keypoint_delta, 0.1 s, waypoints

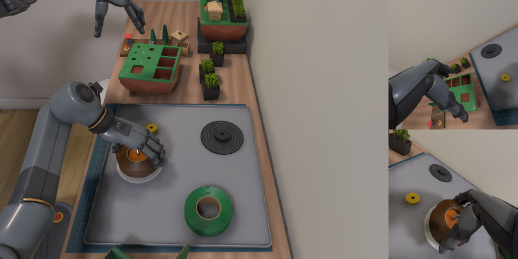R -140 618 448, 2 100 3, 99 -1 -15, 96, tips 14 -15 121, 30 110 122, 6 110 126, -18 103 121. L -199 420 715, 0 100 0, -96 0 -28, 96, tips 17 13 122, 29 -106 123, 6 -107 125, -18 -107 121. Camera 670, 1 76 65, 100 -2 0

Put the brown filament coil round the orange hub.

R501507501503500497494502499t500519504i499490503m500487502r500496501 L500500500
